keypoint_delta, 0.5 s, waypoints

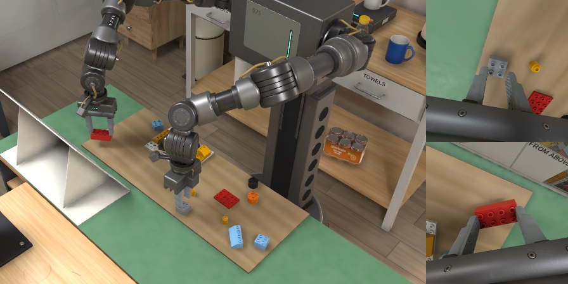R -330 1098 1287, 0 100 0, -99 0 12, 57. L -54 1111 1012, 0 100 0, 58 0 82, 29. Base. Camera 1172, 2 66 75, 100 -3 0

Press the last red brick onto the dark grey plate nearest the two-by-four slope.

R657467502486499538517500463 L500500500501500500501500500 B500500500
